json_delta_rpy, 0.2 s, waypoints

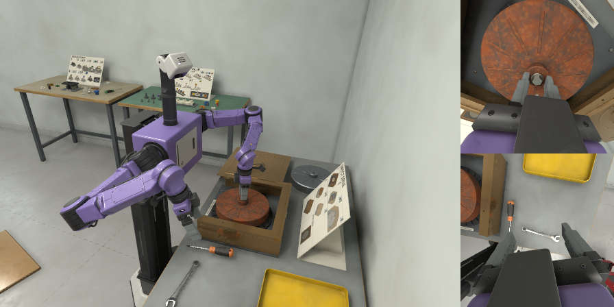R 377 -408 277, 34 15 -93, 42 -91 0, 94. L 403 23 115, 0 0 -100, -48 88 0, 32. Base. Camera 716 -1067 941, -29 83 -47, 94 35 3

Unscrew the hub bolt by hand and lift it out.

{"right": {"position": {"x": 0.1, "y": 0.0, "z": 0.1}}, "left": {"position": {"x": 0.1, "y": -0.1, "z": -0.1}, "rotation": {"roll": 0.0, "pitch": 0.0, "yaw": -38.0}}}
